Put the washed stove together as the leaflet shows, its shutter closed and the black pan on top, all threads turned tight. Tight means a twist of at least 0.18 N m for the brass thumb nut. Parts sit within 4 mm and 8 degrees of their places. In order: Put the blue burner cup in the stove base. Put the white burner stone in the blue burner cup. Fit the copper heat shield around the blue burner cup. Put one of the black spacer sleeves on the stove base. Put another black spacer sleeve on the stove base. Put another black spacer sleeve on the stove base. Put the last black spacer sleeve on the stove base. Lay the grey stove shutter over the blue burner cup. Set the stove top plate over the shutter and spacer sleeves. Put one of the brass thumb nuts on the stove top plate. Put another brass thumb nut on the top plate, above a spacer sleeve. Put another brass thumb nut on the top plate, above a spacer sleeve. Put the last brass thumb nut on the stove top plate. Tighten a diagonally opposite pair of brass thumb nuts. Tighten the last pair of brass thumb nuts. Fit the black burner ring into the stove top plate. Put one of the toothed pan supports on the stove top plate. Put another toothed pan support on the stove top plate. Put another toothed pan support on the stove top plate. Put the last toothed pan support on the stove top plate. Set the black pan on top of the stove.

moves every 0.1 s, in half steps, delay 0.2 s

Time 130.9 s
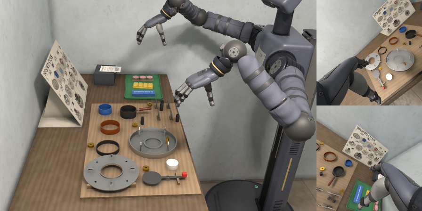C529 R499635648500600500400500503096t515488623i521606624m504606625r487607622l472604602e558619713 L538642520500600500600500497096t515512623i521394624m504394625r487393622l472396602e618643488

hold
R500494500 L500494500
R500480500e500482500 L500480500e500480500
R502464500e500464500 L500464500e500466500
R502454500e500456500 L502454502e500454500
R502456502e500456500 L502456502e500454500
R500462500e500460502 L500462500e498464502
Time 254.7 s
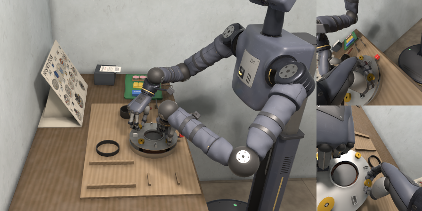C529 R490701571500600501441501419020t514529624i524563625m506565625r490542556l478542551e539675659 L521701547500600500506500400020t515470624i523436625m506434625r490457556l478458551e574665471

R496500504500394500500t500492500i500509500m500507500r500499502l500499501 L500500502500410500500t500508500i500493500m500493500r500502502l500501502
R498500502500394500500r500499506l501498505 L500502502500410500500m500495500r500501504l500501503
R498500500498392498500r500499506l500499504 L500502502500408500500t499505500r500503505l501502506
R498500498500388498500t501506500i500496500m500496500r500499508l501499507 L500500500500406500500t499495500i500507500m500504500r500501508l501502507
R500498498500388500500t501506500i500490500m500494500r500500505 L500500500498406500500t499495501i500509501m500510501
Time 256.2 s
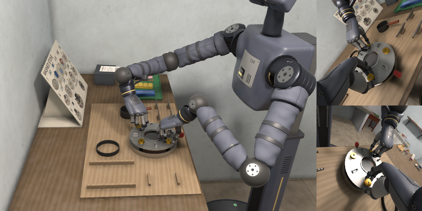C529 R490701572500600501553501415018t515531624i524563625m506564624r490540564l479539558e521657648 L521701548500600499590500455018t516469624i524437625m506436625r490460562l479460556e586679475

R502498498500606500500t502511497i499494498m500493498r500500497l500500498e562568527 L500500500502588498500t499492498i499504499m500505498l500500498
R502500500500608502500t502510497i499495498m500495498r500500497l500500498e569586495 L500500498502588500500t499493498r500499497l500499498
R502500500500610502500t502507498i499497499m500496498l500500498e556572480 L500500498500588500500t499495498i500503499m500503499l500499498e456478513
R502500500500612500500t502506499m500497499r500501497l500501498 L500500500500590500500
R500498500500586500500t501504499i499498499m500497499r500500499l500500499 L500498500502568498500t499496499i500502499m500502499
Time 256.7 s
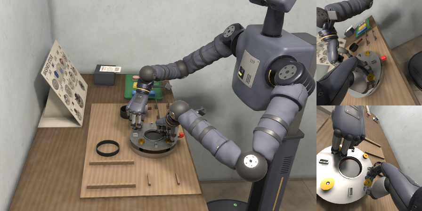C529 R490701572500600500453500412018t515531624i524562625m506564625r491540559l479539554e536672660 L521701547500600500525500403018t516470624i523437625m506436625r491459558l479460553e579667467

R500498500500500500500t500501500i500499500m500499500r500500501l500500501 L500498500500498500500t500499500i499500500m500501500r500500501l500500501
R500500500502422500500t500499500i500501500m500501500 L500500500498436500500t500501500i500498500m500499500
R500500502502394500500t499499500i500503500m500503500 L502500500500414500500t500502500i500497500m500497500
R498500502500390500500t499497500i500504500m500504500e463458506 L502500500500412500500t500503500i500496500m500496500
R498500500498390500500t499495500i500505500m500505500r500500501l500500501 L500500500500412500500t500505500i500494500m500495500r500500501l500501501
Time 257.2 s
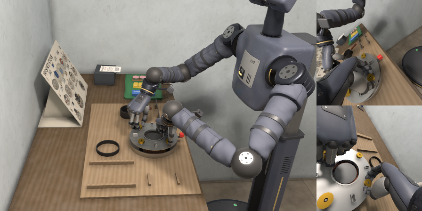C529 R490701572500600501447501415021t516529624i524564625m506565625r491540559l479540554e539676659 L521701547501600499521499402022t515472624i524436625m506435625r491459558l478459553e575665469

R498500500498390498500t500493500i500507500m500506500r500500503l500500502 L500500500500412502500t500506500i500493500m500494500r500500502l500500502e532540518
R498500500500388498500r500500504 L502500502500410502500l500500502
R500500498500386500500t501506500i500496500m500495500r499500505l500499505 L500500502500408500500t500495500i500504500m500505500r499501507l501501506
R500498498500386500500t501506500i500495500m500495500 L500500500500408500500t500495500i500504500m500505500
R498500498500388500500t500505500i499495500m500495500 L500500502500408500500i500504500m500505500
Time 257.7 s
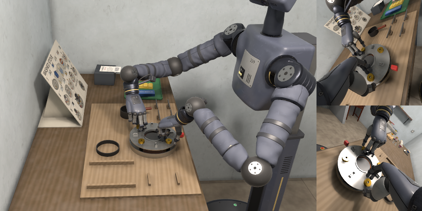C529 R490701572500600501548501412035t515522624i524572625m506572625r491540563l479540556e527665652 L521701548500600500587500451035t515478624i524428625m506428625r491459560l478460555e585674470

R500500498500386500500t500503500i499495500m500496500r500500501e459436411 L500500502498408500500t500497500i500504500m500504500
R500498498500402500500t500504499i499498499m500498499l501500500e461422431 L502500502498420500500
R498498502500484500500t501510498i500497499m500497499r500500498l501501498 L502500502498486500500t500497500i500503500
R500500502500570500500t501515496i499493498m500495498r500500497e507508569 L502502502498556498500i499500500m500502499
R502502502500606500500t501514496i499492498m500494498r500500497l501500497 L502502500498588498500t500492498i499503499m500505498r500499498l500500498
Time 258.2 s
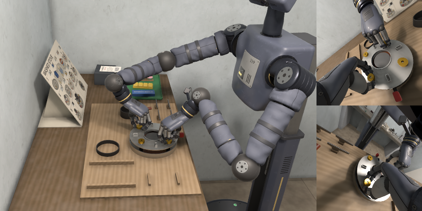C529 R490701571500600500599500486021t515529624i523566625m506565625r490540566l479539560e515650629 L521701548499600501597501525022t515472624i524435625m506435626r490460566l479461560e583687490

R502500502500614500500t503514496i499491498m500494498r500500497l501500497e537542607 L502500500498594500500t501486496i499506498m500507497r500500497
R502500502500616500500t504514496m500494498r500500497 L500498498500594500500t500486495l501500497
R502500502500616500500r500500497l500500498 L500498498502592498500t500485495i500507498m500509497r500500497
R504500502498612502500t505513496i499493498m500495498r500500497l500500498 L500498498502590500500t499486496r500500497l501499497
R504500500498608502500t505510497i499494498m500496499l500500498e550538558 L500498500502588500500t499487496r500500497
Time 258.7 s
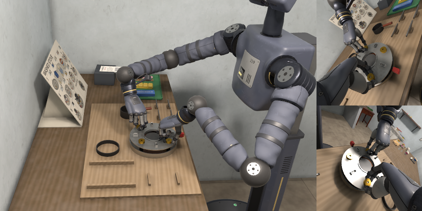C529 R489701572500600502543501410017t513532624i524564625m506563624r490540561l479540555e521656652 L521701547500600499585499447017t517469623i523437625m506436625r490460563l479461557e585677473

R504500498498604500500t505509498r500501497l500501498e563576517 L498498500502586500500r500500497l500500498
R502500498498604502500m500497499l500501498e564586489 L498498500502584498500t499488496i499505499m500508497r500499497l500500498
R502500498498610502500i499495499 L498498500500586498500t498489497i499504499m500506498l500500498
R502500498498614502500r500501499l500501499 L498498500500590500500i499503499r500499498l500499498
R502498498498586502500t505509498 L498498500502568500500t498490497r500499498
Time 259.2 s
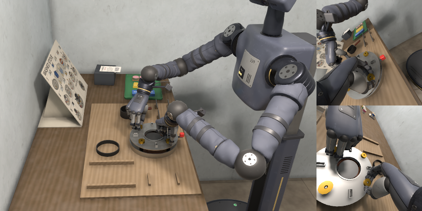C529 R490701572501600501446501416017t514531624i524564625m506562624r490541557l478541552e535670662 L521701547500600500518500402017t517470624i524438625m507437625r490460558l479460553e578665467

R500498498498540502500r500502499 L498498500502530500500t498491498m499505498l500499499
Rt505508498i499495499m500498499 Li499502500r500499499l500499499
Rr499501499 Lr500498499
Rt505507498i499496499 L500498502t498492498r500499500
R500500498500470500500t502503499i500498499m500499499 L500498502500474500500t499496499i500501499m500502499
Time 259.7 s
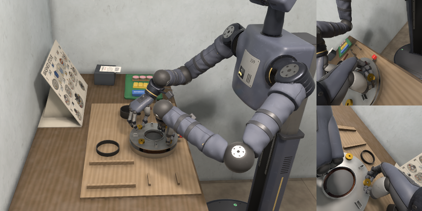C529 R490701572500600500413500451018t514531624i524565625m506563624r490543556l478541551e540678655 L521701547500600500479500402018t517470624i523437625m506437625r490458556l478459551e570662472

R502500498500424500500t499500500i500500499m500500501r501500500 L500500500498436500500t500500499i500500499m500499500r500501500
R502500498500398500500t499499500i500501500m500502500 L502500500500414500500t500501500i500498500m500498500r500501500
R502498500498394500500t499497500i500503500m500503500e472460519 L502500500500410500500t501502500i500497500m500497500
R500498500498396500500t499496500i500504501m500504500 L502500500500412500500t501503500i500496500m500496500
R498500500498398500500t500492500i500507500m500507500r500499502l500499502e458464477 L502500500500414500500t500507500i500493500m500492500r500501502l500501501
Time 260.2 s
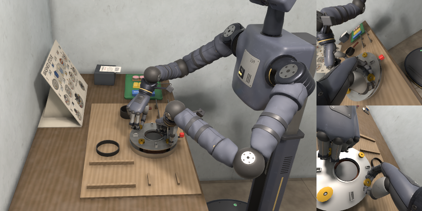C529 R490701572500600502454501411021t515529624i524566625m506565625r491543556l478541551e536671661 L521701547500600500528500404022t516472624i523435625m506435625r490458556l478458551e577664467

R498500500498396500500i500506500r499499503l500499503 L502500500500412500500r500501504l500500503e526544523
R500500500498392500500i500506500r499498507l501497504 L502500502500408500500t499504500i500496501l500501503
R502500498500388500500t501506500i500497500m500497501r500499508l501498507 L500500502500406500500t499494500i500503500m500505500r500501508l501502507
R500500498500386500500t500506500i500490500m500491501 L500500500500406500500t499494500i500504500m500505500
R498500498500386500500t500505500i500490500m500496500r500500503 L500502500498404500500i500505500m500505500
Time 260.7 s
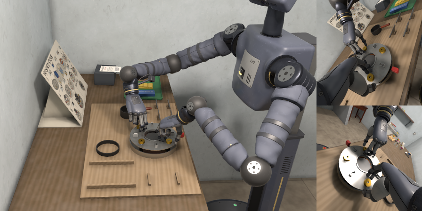C529 R490701572500600500551500414037t515521624i524574625m506572625r490540561l479539555e525662653 L521701548500600500591500458036t516479624i523428625m506427625r490459560l478459554e585674470

R500500498500386500500t500504500i500495500m500495500e462440403 L500502502498404500500t500496500i500504500m500505500
R500498500502414500500i500498500 L502500502498428500500i500504500
R498498502502502500500t500504499m500497499l500501499e495486506 L502500500498502498500t500499500i500501500m500501500
R502502502500580500500t501509497i499495498m500496498r500500497l500500498e512520576 L502502500498570498500t500495499i500502500m500502499r500499499l500500499
R502502504500610502500t502514496i499493498m500494497l501500497 L502502500498596500500t501490497i499504499m500505498r500500497l500500497
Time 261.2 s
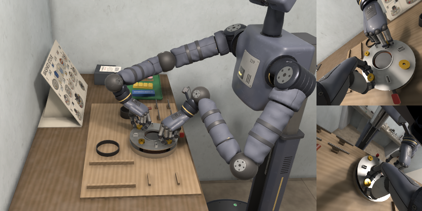C529 R490701571500600500599500485021t515528624i524565625m506564625r490540566l479539560e515650629 L521701548499600501595500530022t515471624i524435625m506435626r490460566l479461559e582686491

R500500502500616502500r500500497l501501497 L502500502500600500500t501485496i499507498m500507497l501500497
R500500502500618500500m500493497r500500497l501501497 L500500500500600500500t500487496m500507497r500500497
R500500502498616500500t502514496i499493498m499491497r500500497 L500500500502600500500t500486496i499507498m500509497r500500497l501499498
R502500502498612502500r500500497l500500498 L500498500502596498500l500500498
R502500500498606502500t502513497i499494499m500492498r500500497l500500498e549542549 L498498500502592498500t499487496r500500497l500500498
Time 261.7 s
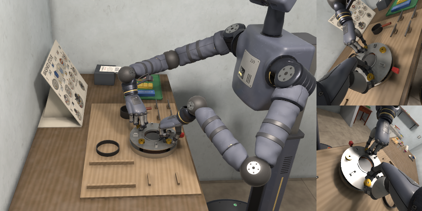C529 R490701572500600502538501408018t515530624i524563625m507564625r490540561l479540555e522657653 L521701547500600499583500444017t516468624i523437625m506436625r491460563l479461556e585675471

R502498498498604502500e563580511 L498500500502590500500t499488496i500506498m500508497l500500498
R502498500498606500500t502511497i499496499m500494498r500501498l500501498e562584486 L498498500502590500500t499489497i500504499m500506498r499500497l500499498
R502500500498610500500t503508498i499498499m500495498 L498498500500592500500t499490497r499499498l500499498
R500500500500608502500t502506498m500496498 L498498500500590500500t499492497i499503499m500505498
R500498500500538502500t501503500i500499500m500498500 L498498502502532498500t499496499i500501499m500502499l501500500
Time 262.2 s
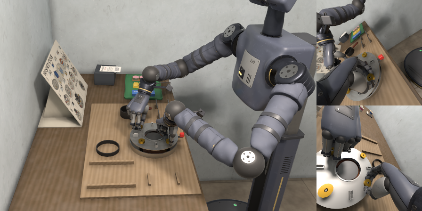C529 R490701572501600501443501418018t514530624i524562625m506564625r490541558l479540552e536671661 L521701547500600499510499401017t516469624i524437625m506436625r490460558l479460553e576663466

R500500500500446502500t499500500i501500500m500500501r500499501l500499501 L500500502500454498500t500501500i500500499m500499500r501501501l500501501
R502500500500402502500t499499500i500501500m500502500 L502498500498414500500t500501500i500498500m500498500
R500500502498396500500t499498500i500503500m500504500 L502500500500408500500t500502500i500497501m500497500
R498500500498396498500t499496500i500504500m500505500 L500500500502410500500t500503500i500496501m500497500
R496500500498398500500t500493500i500510500m500509500r500500502l500500502 L500500500500410500500t500508500i500492500m500493500r499500503l501500502
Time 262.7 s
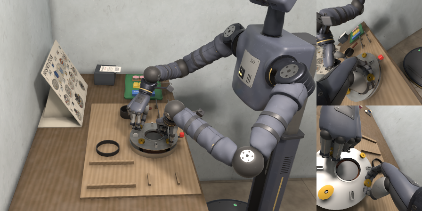C529 R491701572500600501458501409022t514528624i524564625m506565625r491540558l478540553e536671662 L521701547500600499526499403022t516471624i524435624m506434625r491460559l478461553e575663466

R498500500498396500500i500510500m500509500r500500504l500500503 L500500502500408500500i500494500l501501503e526544523
R500500500498390500500t501496500m500508500r500499503 L502500502500406500500i500496500l500500504
R500500498500386500500t501507500i500497500m500496500r499500506l501499505 L500500500500402500500t499495500i500504500m500505500r500499505l500500505
R498500498500386500500t501507500i500489500m500489500 L500502500498400500500t499495500i500509500m500505500
R498500498500386500500m500489500 L500502502498400500500i500504500m500505500
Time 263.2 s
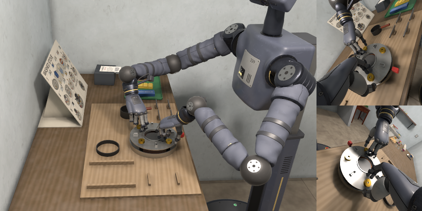C529 R490701572500600500555500416039t515521624i524575625m506576625r491539562l478540556e525662652 L521701548500600501591500458037t516479624i524428625m506427625r490461562l479461557e584672469

R500500498500386500500t500504500i500495500m500495500e464438408 L500502502498402500500t500497500i500504500m500505500
R500498500502430500500i499500500m500500499 L502502502498440498500t500497500
R498500502502522502500t500508498i499498499m500498499r500501498l500501499 L502500502496518498500
R500502502500590502500t501513496i499493498m500495498r500500497l501500497e515526582 L502502500496576500500t500501500i499500500e512464425
R502500504500612500500t501511497i499494499m500496499l501500497 L502502500498596500500t500496499i499502499m500503499r500500499l500500499
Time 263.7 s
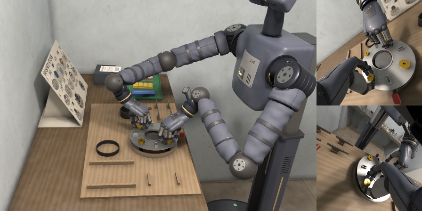C529 R490701571500600500598500483021t515529625i524566625m506565625r490540566l479539560e515650629 L521701548500600501596500527022t515472624i524435625m506435625r490460566l479461560e581685490

R502500502500616500500t503510497i499494499m500497499r500500497l501500497 L504500500500600498500t501489497i499505498m500506497r500500497l500500497
R502500500498616500500t504510497i499494498m499496499r500500497 L502498498502602498500t501485496i499507498m500507497l501500497
R502500500498614500500r500500497l500500498e542516595 L500498498502600500500m500507497r500500497
R504500500498610502500t504512497i499493498m500496499r500500497l500500498e542518575 L500498498502594500500t500487496i499507498m500508497r500500497l501499497
R506498499498606502500t504511497i499494499l500500498e554554540 L500498498502592500500
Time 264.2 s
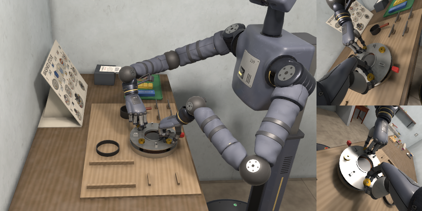C529 R490701572500600501534501406017t514531624i523564625m506562624r490540561l479539555e523658654 L521701547500600499581499441018t516470623i523437625m506437625r490460563l479461557e583672469

R504498496498606502500r500501497l500501498e566588499 L498498500502592500500t500487496r500500497l500500498
R502500496500610500500t504509498i499495499m500498499l500501498e559582478 L498498500502594498500t500486496r500500497l500500498
R502500496500614500500 L498498500502596498500
R502498496500604502500t505508498i500496499r500501499l500501499 L498498502502590500500
R500498496498564504500i500497499 L498496502502554500500i500506499r500499498l500499498
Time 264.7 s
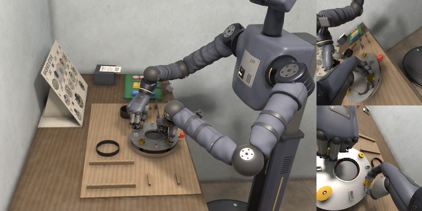C529 R490701572501600501437502422017t513530624i523563625m506562624r490540557l478540552e537672661 L521701547500600499505499400018t516470624i523437624m506437625r490460559l479460553e575661466

Rt505508498r500502499l500501499 L498496502500518500500
Rt505506499i499498500m500499500l500501500 L500496502500504500500t498486496m500506498
R502498496t505507499i499497500 L500498502t498488496r499498499l500499499
Rt504508498i499496499 Lt498489497i499504499m500505498
R502498496500490500500t503506499i500497499 L500498502500492500500t499493498i499503499m500504499r500499500
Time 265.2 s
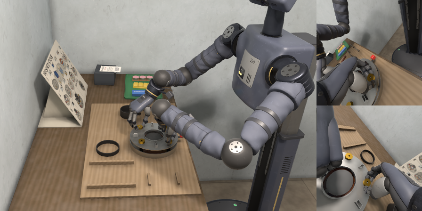C529 R490701572500600500413500452018t514530624i524564625m506562624r490542556l478542551e541679655 L521701547500600500472500404018t516470624i524438625m506437625r490459557l479459551e567659471

R502500496500452500500t501501500i500499500m500499500 L500498502500458500500t500498500i500501500m500501500r500501500
R502500496500416500500t500499500i500501500m500501500 L500498500500424500500t500501500i500499500m500499500l500501501
R502500498498402500500t499498500i500502500m500503500 L502498500500412500500t501501500i500497500m500497500r500501500
R502500500498400500500t499497500i500503500m500504500e472462515 L502500500500410500500t501503500i500496500m500497500
R500500500498398500500t500496500i500505500m500504500 L502502500500410500500t500504500i500495500m500495500r500500501e541526490
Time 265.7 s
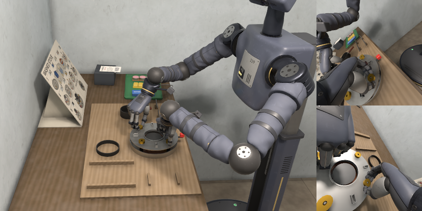C529 R490701572500600501442501419021t515529624i524565626m506563625r490543556l478542551e538674660 L521701547500600500511500401021t516472624i524437625m506436625r490459556l478459551e573660467

R498500500498398500500t500493500i500508500m500508500r500498504l500500502 L502502500500410500500t500507500i500492500m500493500r500500502l501501504
R498500500500398500500i500508500r500499504l501498505 L500500500500408500500t499505500m500494500r500501506l501501503
R500500500500398500500t500506500i500496500m500496500r500498509l501497508 L500500500500408500500t499495500i500504500m500505500r500501509l501501507
R500500498500398500500t501507500i500495500m500496500 L500500500500410500500t499494500i500504500m500505500
R500500498500398500500i500495500m500496500 L500500500500410500500i500504500m500506500
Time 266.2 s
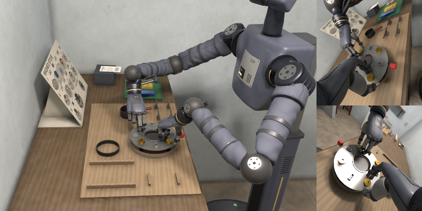C529 R490701572500600501534501406036t514522624i523574625m506572625r490541560l478540555e528664656 L521701548500600500583500444036t516479624i524428625m506428625r490460561l479460555e583668466

R500500500500400500500t500503500i500495500m500496500 L500502502498408500500t500496500i500504500m500504500
R498500500500420500500t500503499i500498500m500499500e471460433 L500502502498426500500t500498500i500501500m500502499
R498500500500496500500t501510498i500496499m500497499r500501498l500500498e490482503 L502502500498498500500t501493498i499503499m500503498r500500498l500500499
R500500500500570500500t501515495i499494498m500495498r500500497l501500497 L502502500496568498500t501489496i499504498m500506497r500500497l500500497
R504500502500602500500t501515495m500494497r500500497 L502500498498594498500t501487496i499505499m500507498r500500497l501500497
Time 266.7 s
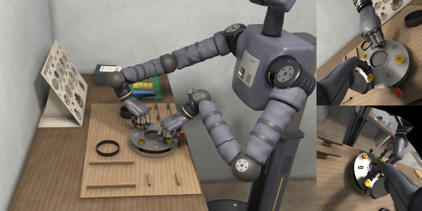C529 R490701571500600500591500460021t516529624i523566626m506566625r490540566l479539560e518655635 L521701548499600501599501513022t515471624i524435625m506434625r490460566l479461559e581681483

R504500502500608500500t502515496i499492498m500493498r500500497l501501497e547542589 L500498498500600500500t499488497i499504499m500507498r500500497
R502500500500608500500m500493498r500500497 L500498498500602500500t499488496i500505499m499508497r500500497l501499498
R502500500500608502500t504514496r500500497l500500498 L500500498502600500500t499487496r500500497l500500498
R502500500500606502500r500500497l500500498e544528555 L498498498502598500500t498487496m500508497r500500497l500500498
R502500498498604502500t503505499i499498500m500498500l500500498e552552520 L496498500502596500500r500500497l500500498
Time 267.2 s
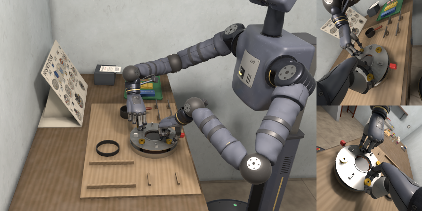C529 R490701572501600501519501402017t514532624i524564625m506565625r490540561l479540555e527662656 L522701547500600499572499431017t517468623i523438624m506436625r490460561l479460555e582668466

R500500498498604502500r500501497l500501498e551560495 L496498500502598498500
R500500498498598500500t503505499m500498499 L496498500502594500500t498486496i499504499r500499498l500499498
R498498500500564502500t504505499i499498499r499501499l500501499 L496498502502558500500
Rt503502499i500500499m500500499r499501501l500500501 L498496502502522500500t497487496m500507498
R500500498t503503499i500499499r500501502l500500502 Lt496488496i499503499r499499499l500499499
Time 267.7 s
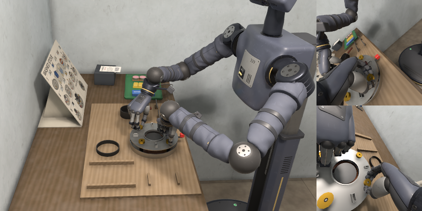C529 R491701572501600499433500426019t514531624i524565626m506565625r491541557l479541552e539674660 L521701547500600500495500400017t517469624i524438624m506437625r490459558l479460552e572659466

R502500498500500500500t503506499i500498500m500499500 Lt496489497m500506498
Rt503509498i499496500m500497500 Lt496490497r500499499
R500500498500492500500i499496499m500497499r500500499l500500499 L498498502500494500500t497492498i500502500m500504499
R500500498500456500500t501502499i500499499m500499499r500500499l500500499 L498498502500462500500t499497499i500501500m500501499
R500500500502420500500t500498500i500501500m500502500 L498498502500428500500t500501500i500499500m500499500
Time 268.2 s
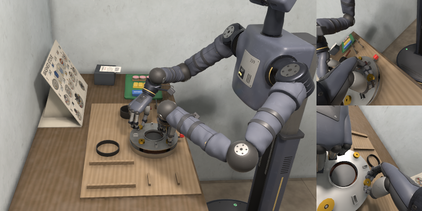C529 R490701572500600500430500429019t515531624i523565625m506564625r490542559l478541554e539675659 L521701547500600500491500400017t517469624i523438624m507436625r490458556l478459551e571658467

R500500500500404500500t499497500i500503500m500503500 L500500500500412500500t501501500i500497500m500498500r500501500
R500500500500402498500t499496500i500504500m500504500l500500501e466472482 L500500500500408500500t501502500i500496500m500497500e539526490
R498500502500402498500t499495500i500505500m500504500 L500500500500408500500t501503500i500496500m500496500
R498500500498400500500t500502500i500496500m500497501r500498508l501498506 L500500500500408500500t498500500i500502501m500503500r500501510l501502509
R498500500498400500500t500504500i500496500m500497501 L500500502500408500500t499494499i500501500m499504499r500501509l501502508
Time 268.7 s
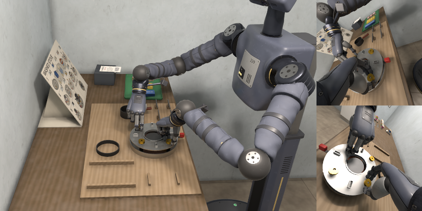C529 R491701572500600501501501400027t515527624i523569625m506568624r490542558l478541554e532668660 L521701547500600499559499419024t517472624i524434625m507433625r490459556l478459551e579662463

R500500500500400500500i500496500m500496500 L500500502500408500500t499497500i500501500m500503500l500501506
R500500498500400500500t500503500 L500502500500408500500t500498500i500501500
R500500498500414500500t501509498i500497500m500496499r500501498l500501499 L500500500498420500500t501492498i499505499m500504498r500499499l500500499
R500498500500482500500t501515495i499494498m500494497r500500497l500500497 L500500500498482500500t502485496i499508498m499507497r500500497l501500497
R500500500502554500500t501516495i499493498m500494498l501500497 L502502500498548500500t502485495m499508497
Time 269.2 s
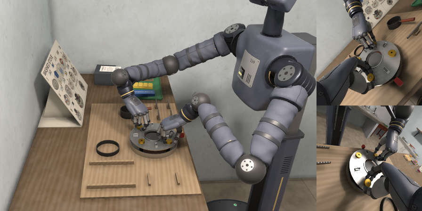C529 R490701572500600500581499442021t515529625i523565625m506565625r490540566l479539559e521660642 L521701548500600501600500492021t515471624i524435625m507435625r490460565l479461559e581675474

R502500502502586502500i499493498m500494498r500500497l501501497 L502500500498578500500t501485496r500500497l501500498
R502500500500592502500t503513496r500500497l501501498 L500500500498586500500t499486496i499506498r500500497l500500498
R502500500498592500500r500500497l500500498 L500500498500586500500t498489497i499505499m500505499l500500498
R502500500498592500500t505512497i499495499r499500497l500500498 L500502498502584498500t497491497i500504499m501504499r499500497l500500498
R502500500500592500500m499495498l500500498 L498502500500584498500t496490497i500505499l500499498
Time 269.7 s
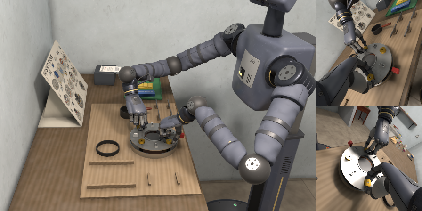C529 R490701572500600501538500408017t512531624i524564625m507563625r491540561l479540555e526664650 L521701547500600499583500445017t518469624i523437625m505437624r491460561l479461555e582670468

R502500500500592500500t507511498i499496499r500501497l500501498 L498500498500584500500t494490497m501505498r500499497l500499498
R502500498500594502500t508507498i499498499m500498499l500501498 L498500500502584500500t493490497i500502499r500499498l500499498
R502500496500586502500t507505499i499499499m500500501r500501499l500501499 L496500500502578500500t495492498m500504499
R500498498500554502500t504504499r499501501l500500501 L496500502502550500500t495493498m500502499r500499499l500499499
Rt504508498i500498500m500497499
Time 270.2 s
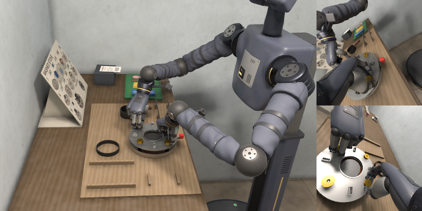C529 R490701572500600500453500412019t514530624i523563625m506564625r490541557l479541552e536670662 L521701547500600500519500402015t518469624i523441624m507437625r490459557l478459552e576659463

R500502498500502500500t502512497i500496500m500493497r500501500 L498500502500504498500t495494499i500499501m500501500r500498499
R502502498500500500500t500511497i500496499r500501499l500501499
Rr500501498
Rt499509498i500499499m500494498 Lt496497499i500499500m499500500
R500500500t499506499m500496499 L496500502t497498499m499500500
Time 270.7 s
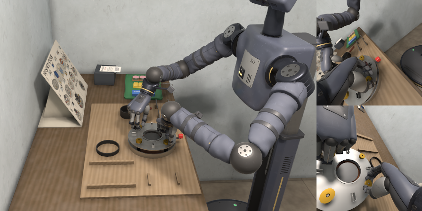C529 R490701572500600500440500420016t517532624i523561624m506565625r490542558l478541552e538672662 L521701547500600501504501400015t516469624i523440625m507437625r490457556l478458551e573658465

R498500502t500502499m500499499r500500501 L490500499498500500500t499499500m501500500
R495500506500492500500t500499500i500501501m500501500 L484500496498492500500t500501500m501500500
R495500506502456500500t500498500i500502501m500502500 L488500499498458500500t499502500i500498500m500498500
R498500504502418500500t500497500i500503500m500503500 L498500502498420500500t499502499i500497500m500497499e548548499
R498500502500402500500t499496500i500504500m500504500 L502500502500402500500t499503499i500495500m500496499e564588523
R498498502498400500500t498496500i500505500m501502500r500499504l501498506 L502500500500398500500t499504500i500495501m500496500r500502505l501502506e553580534
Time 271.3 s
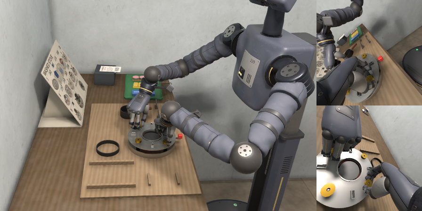C529 R490701572500600500452500412020t518530624i524563625m505567626r490542558l478542552e536670663 L519701547500600500518500402020t517472625i524438624m507435625r490457556l478458551e574658464

R498498500498426500500t498504500i500498501m501495500r500498509l501497508 L500500500500424500500t499496500i500500501m499502501r500502510l501503508
R498498500500466500500t498505501i500497501 L498500500500466500500t500487498i500505499m499507499r500501506l500501505
R500500500t499505500i500496500m500494500 Lt501480495i499509498m499510497r499500500l500499499
Rt500504499i500499499m500499499r500500501 Lt501483495i499508498m500509497l501500497
Rt501511496i499496498m500496497r500500497l500501498 Lt500492498i500502500m500507498r500500497l501499498
